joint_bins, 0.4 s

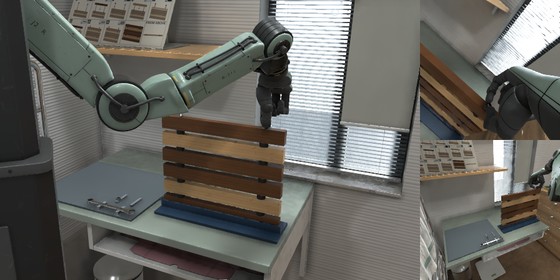R joints 93 35 82 30 -93 -48, 159 -644 1044, 0 0 -100, 80 -61 0, 0, tips 18 40 130, 30 64 132, 8 54 86, -13 49 76. Torso joints 751. Base. Camera -745 -152 1342, 89 -33 -31, -34 -94 1

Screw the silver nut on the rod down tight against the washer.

128 128 128 128 128 128 0 132 127 128 127 129 128 128 128 128 128 128 128 128 128 128 128
